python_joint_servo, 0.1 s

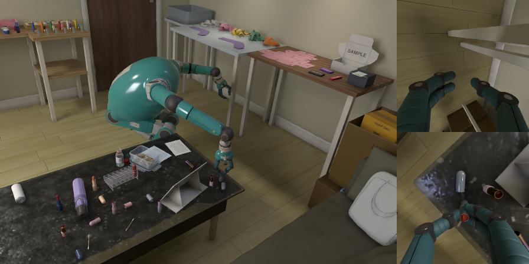R joints -31 122 50 58 122 -70 156, 580 -600 468, 2 1 -100, -98 -18 -2, 4, tips 0 -12 144, 12 9 146, -12 10 146. L joints 36 77 14 127 -131 88 77, 560 415 461, 47 19 -87, 67 56 48, 27, tips 0 23 145, 12 -21 146, -12 -21 146. Torso joints 37. Base. Camera 549 -1840 1438, -8 85 -51, 99 13 6
right.servo_j([-0.547, 2.127, 0.870, 1.014, 2.129, -1.219, 2.719])
right.gripper.move(0.004)
right.move_thumb(0.000, -0.012, 0.144)
right.move_index(0.012, 0.009, 0.146)
right.move_middle(-0.012, 0.010, 0.146)
left.servo_j([0.633, 1.339, 0.247, 2.216, -2.282, 1.529, 1.341])
left.gripper.move(0.027)
left.move_thumb(0.000, 0.023, 0.145)
left.move_index(0.012, -0.021, 0.146)
left.move_middle(-0.012, -0.021, 0.146)
torso.move(0.037)
base.move(0.000, 0.000, 0.000)

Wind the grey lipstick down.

right.servo_j([-0.555, 2.129, 0.868, 1.014, 2.136, -1.212, 2.722])
right.gripper.move(0.000)
right.move_thumb(0.000, -0.004, 0.141)
right.move_index(0.012, 0.003, 0.144)
right.move_middle(-0.012, 0.003, 0.144)
left.servo_j([0.635, 1.339, 0.245, 2.216, -2.282, 1.530, 1.341])
left.gripper.move(0.028)
left.move_thumb(0.000, 0.024, 0.145)
left.move_index(0.012, -0.022, 0.146)
left.move_middle(-0.012, -0.022, 0.146)
